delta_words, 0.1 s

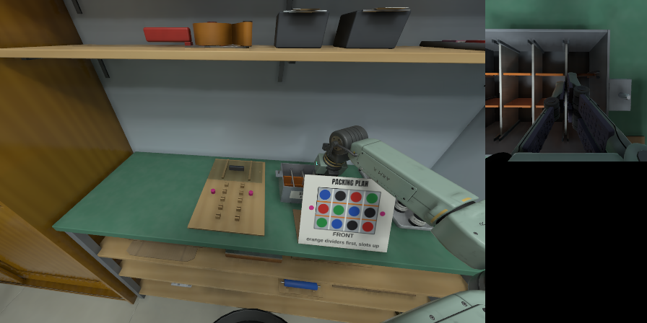R 299 461 494, 4 94 34, 99 0 -11, 2. Base. Camera 527, 0 60 80, 100 0 0

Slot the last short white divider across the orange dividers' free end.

R down 1 open 15
